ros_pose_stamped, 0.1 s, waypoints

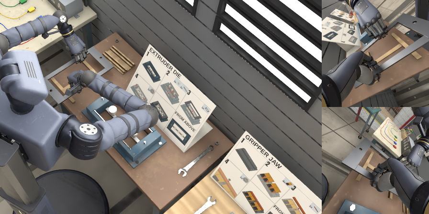R 419 84 920, 0 0 -100, 34 94 0, 15, tips 15 32 124, 22 62 126, 4 63 126, -12 63 122, -28 57 110. L 563 186 916, 0 1 -100, 34 94 1, 15, tips 16 -32 124, 21 -62 126, 4 -62 126, -12 -62 121, -28 -59 109. Base. Camera -397 -683 2677, 46 19 -87, 47 -88 6
right_pose: {position: {x: 0.4187, y: 0.0844, z: 0.9195}, orientation: {x: -0.173, y: -0.985, z: 0.002, w: 0.001}}
right_gripper: {position: 0.0153}
right_thumb: {thumb_x: 0.0152, thumb_y: 0.0320, thumb_z: 0.1242}
right_index: {index_x: 0.0216, index_y: 0.0618, index_z: 0.1262}
right_middle: {middle_x: 0.0044, middle_y: 0.0627, middle_z: 0.1260}
right_ring: {ring_x: -0.0123, ring_y: 0.0630, ring_z: 0.1222}
right_little: {little_x: -0.0279, little_y: 0.0570, little_z: 0.1095}
left_pose: {position: {x: 0.5633, y: 0.1856, z: 0.9161}, orientation: {x: -0.175, y: -0.985, z: -0.004, w: 0.002}}
left_gripper: {position: 0.0153}
left_thumb: {thumb_x: 0.0158, thumb_y: -0.0320, thumb_z: 0.1238}
left_index: {index_x: 0.0215, index_y: -0.0622, index_z: 0.1258}
left_middle: {middle_x: 0.0039, middle_y: -0.0624, middle_z: 0.1258}
left_ring: {ring_x: -0.0121, ring_y: -0.0624, ring_z: 0.1215}
left_little: {little_x: -0.0277, little_y: -0.0586, little_z: 0.1095}
base: {forward: 0.0000, left: 0.0000, turn_left: 0.000}

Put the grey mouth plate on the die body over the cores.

right_pose: {position: {x: 0.4166, y: 0.0796, z: 0.9471}, orientation: {x: -0.174, y: -0.985, z: 0.000, w: 0.001}}
right_gripper: {position: 0.0015}
right_thumb: {thumb_x: 0.0184, thumb_y: 0.0611, thumb_z: 0.1120}
right_index: {index_x: 0.0202, index_y: 0.0430, index_z: 0.1192}
right_middle: {middle_x: 0.0047, middle_y: 0.0526, middle_z: 0.1219}
right_ring: {ring_x: -0.0117, ring_y: 0.0576, ring_z: 0.1200}
right_little: {little_x: -0.0276, little_y: 0.0576, little_z: 0.1095}
left_pose: {position: {x: 0.5619, y: 0.1817, z: 0.9474}, orientation: {x: -0.172, y: -0.985, z: 0.003, w: -0.001}}
left_gripper: {position: 0.0003}
left_thumb: {thumb_x: 0.0181, thumb_y: -0.0595, thumb_z: 0.1117}
left_index: {index_x: 0.0203, index_y: -0.0445, index_z: 0.1194}
left_middle: {middle_x: 0.0047, middle_y: -0.0539, middle_z: 0.1215}
left_ring: {ring_x: -0.0126, ring_y: -0.0579, ring_z: 0.1202}
base: {forward: 0.0000, left: 0.0000, turn_left: 0.001}
